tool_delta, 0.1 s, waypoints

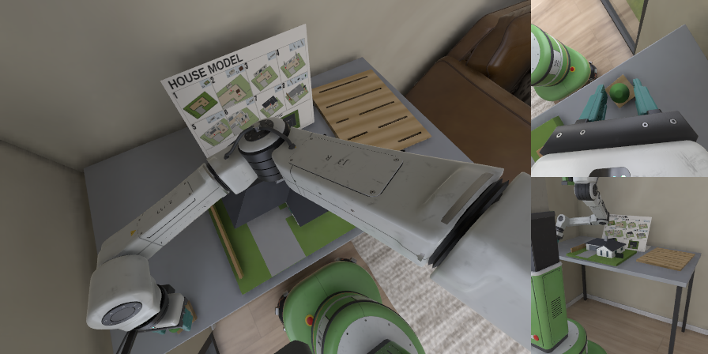R -213 517 -172, 5 88 -48, -99 0 -10, 48. Base. Head -29 69. Camera 1349, 0 93 36, 100 0 0

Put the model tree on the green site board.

R498500504500500500500 B500500500 E496495
